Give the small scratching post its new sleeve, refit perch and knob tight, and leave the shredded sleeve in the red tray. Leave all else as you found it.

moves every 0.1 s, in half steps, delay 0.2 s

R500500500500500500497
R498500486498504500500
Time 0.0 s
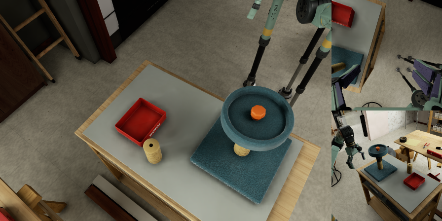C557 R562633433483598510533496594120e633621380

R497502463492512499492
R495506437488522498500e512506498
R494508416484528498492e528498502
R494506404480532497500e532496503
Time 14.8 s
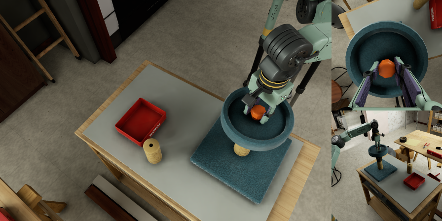C557 R553654341500600500434500575037e630619381

R500496502500394500500
R500496500500394500500e500502500
R500494500500392500500
R500494500500392500500e500498502
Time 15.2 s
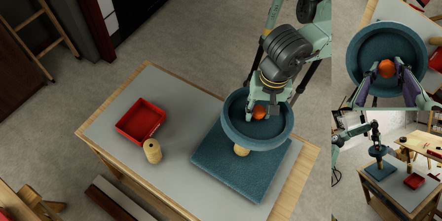C557 R553654341500600500400500495037e630617382

R500494502500392500500e499508496
R500494500500392500500
R500494500500394500500e500498502
R500494500500392500500e500500500
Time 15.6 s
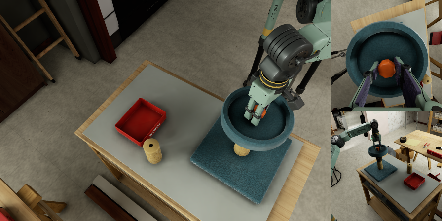C557 R553654341500600500427500432037e630617381

R500494500500394500500
R500494500500408500500
R500494500500452500500
R500494500500484500500
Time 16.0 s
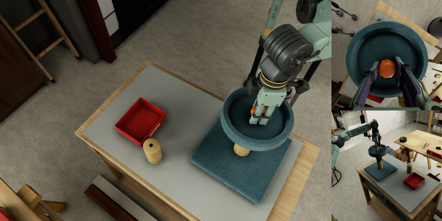C557 R553654342500600500497500400037e631617382

hold
hold
R500500500
hold
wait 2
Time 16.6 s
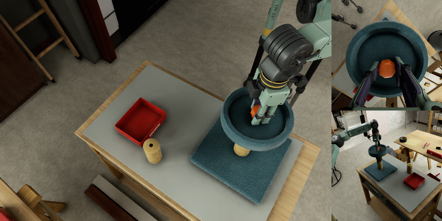C557 R553654342500600500511500401037e631616382

R500500500500500500510
hold
hold
hold
R500500500500512500500
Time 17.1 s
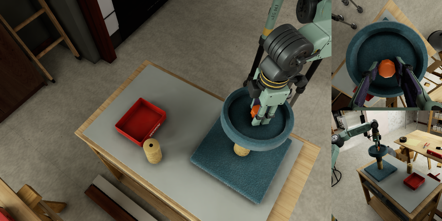C557 R553654342500600500511500401045e631616382

R500496500500550500500
R500494500500588500500
R500496500500606500500
R500500500500606500500
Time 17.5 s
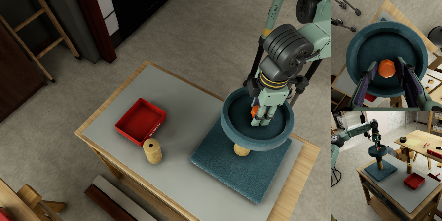C557 R553653342500600500495500400047e630616382

R500502500500608500500
R500500500500606500500
R500500500500606500500
R500500500500608500500
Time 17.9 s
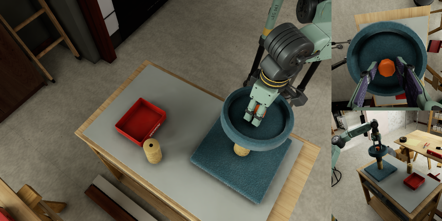C557 R553653342500600500425500434047e630620380

R500500500500610500500
R500502500500606500500
R500500500500608500500
R500500500500608500500
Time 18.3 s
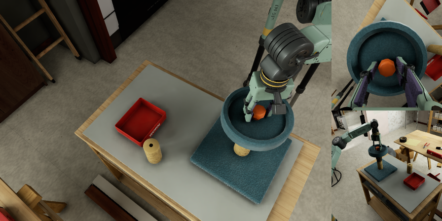C557 R553653342500600500402500518047e629624378

R500500500500608502500
R500500500500608502500
R500500500500606500500
R498500500500608500500
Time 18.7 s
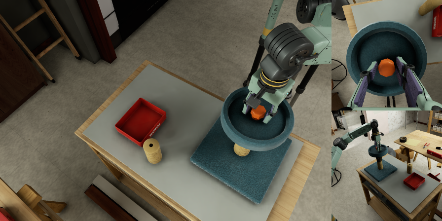C557 R553653342500600500437500578047e629626377

R500502500500608500500e500496502
R500500500500608500500
R500498500498608500500
R500500500500608500500
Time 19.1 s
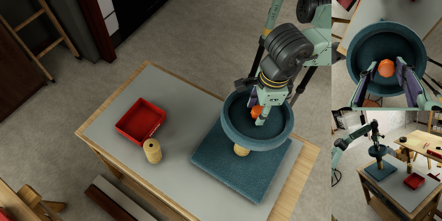C557 R553653342500600501511499599047e629627377

R500502500500606500500e504492503
R500502500500608500500
R500498500500608500500
R500500500500606500500
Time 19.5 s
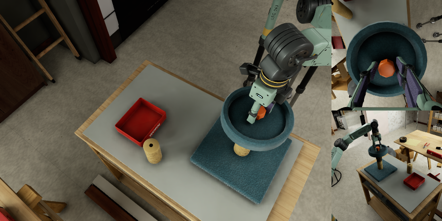C557 R553653342500600500580500561047e629627377

R500500500500606500500e502500500
R500500500500606500500e503488505
R500500500500610500500
R500500500500598500500
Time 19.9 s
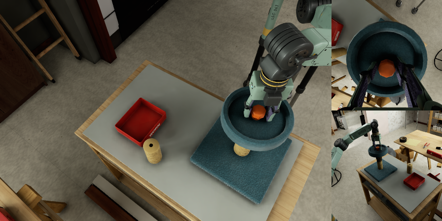C557 R553653342500600500599500486047e629628376

R500502500500560500500
hold
hold
R500500500500500500460
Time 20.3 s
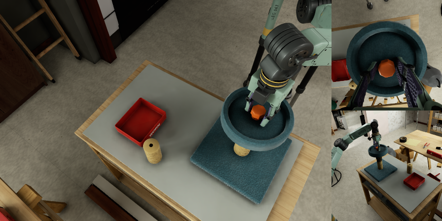C557 R553653342500600500569500428047e629628376

R500500500500500500460
R500500500500500500460
R500500500500500500460
R500500500500500500461
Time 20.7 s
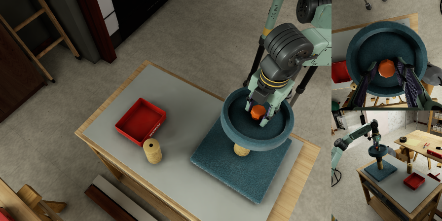C557 R553653342500600500568500427044e629628376

hold
hold
hold
R500500500500490500500
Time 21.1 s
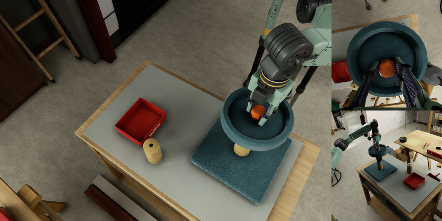C557 R553653342500600500568500427037e629628376

R500500500500450500500
R500500500500412500500
R500498500500396500500
R500498500500392500500
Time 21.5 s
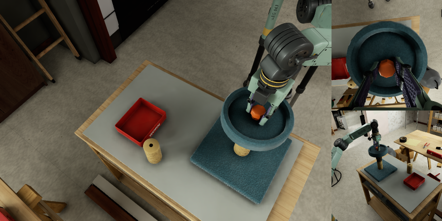C557 R553653342500600500579500439037e629628377

R500498500500392500500
R500498500500394500500
R500498500500394500500
R500498500500394500500
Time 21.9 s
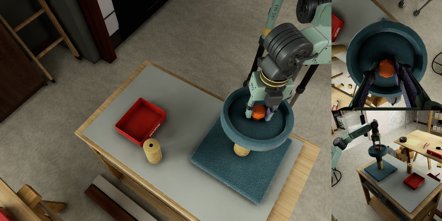C557 R553653342500600500599500513037e629625378

R502498500500390500500
R502498500500390500500
R502498500500392500500
R502496500500392500500
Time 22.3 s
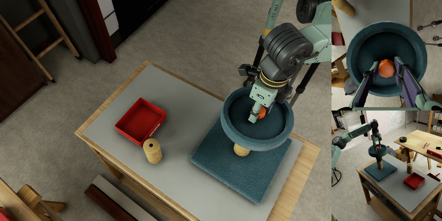C557 R553653342500600500560500580037e630622379

R502496500500394500500
R502496500500394500500
R502496500500392500500e499492504
R502496500500392500500
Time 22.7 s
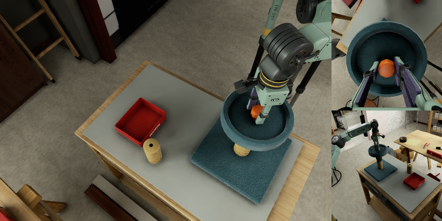C557 R553653341500600500485500599037e630618381

R500496502500392500500e499494504
R500496502500390500500e498502498
R500496502500394500500
R500496502500392500500e500500500
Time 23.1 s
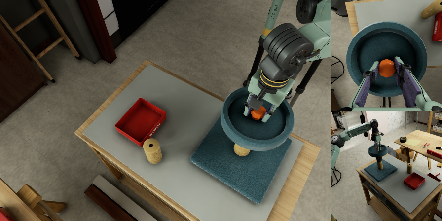C557 R553653341500600500418500557037e630617382

R500494500500392500500e498504500
R500494500500394500500
R500494502500390500500e500502500
R500494502500392500500
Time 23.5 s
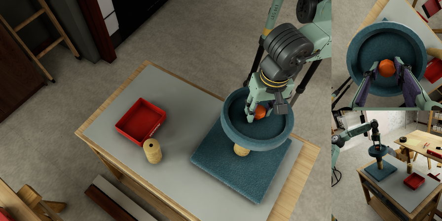C557 R553653341500600500402500482037e630617381

R500494500500392500500
R500494500500392500500e498500500
R500494500500390500500
R500494500500402500500
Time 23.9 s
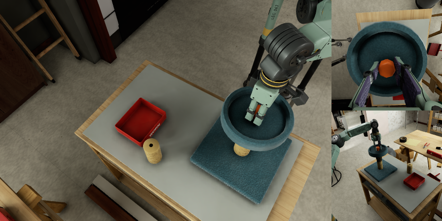C557 R553653341500600500453500412037e630616382

R500494500500444500500
R500494500500480500500
hold
hold
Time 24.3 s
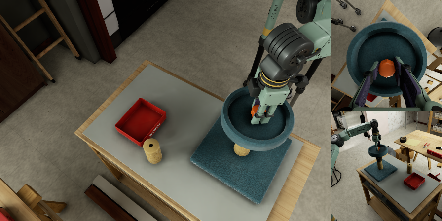C557 R553653342500600500507500400037e630615383

R500500500500500500500
hold
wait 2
R500500500500500500510
hold
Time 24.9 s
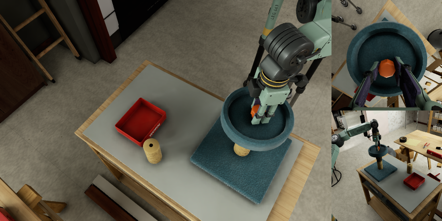C557 R553653342500600500508500400037e630615383

hold
hold
R500500500500506500500
R500498500500540500500
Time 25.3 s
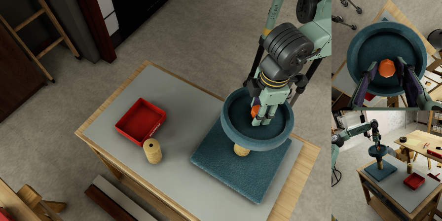C557 R553653342500600500508500400047e630615383

R500496500500582500500
R500496500500602500500
R500498500500608500500
R500500500500608500500
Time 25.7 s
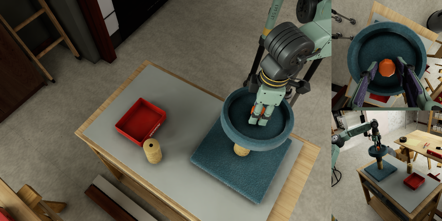C557 R553652341500600500459500409047e630617381

R500502500500608500500
R500502500500606500500
R500500500500606500500
R500500500500608500500
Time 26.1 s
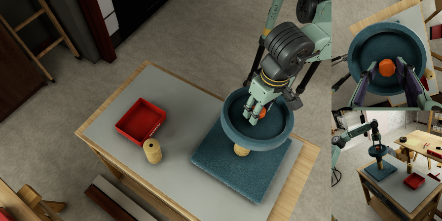C557 R553653342500600500406500466047e630621380

R500500500500610500500
R500500500500606500500
R500500500500606500500
R500502500500610500500
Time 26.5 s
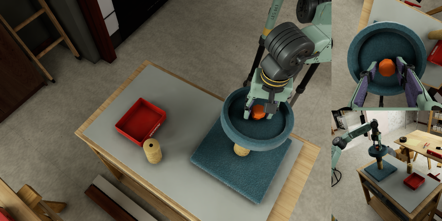C557 R553652341500600500406500535047e629623378

R498500500500608500500
R500500500500608500500
R500500500500606500500
R500502500500606500500e502500500
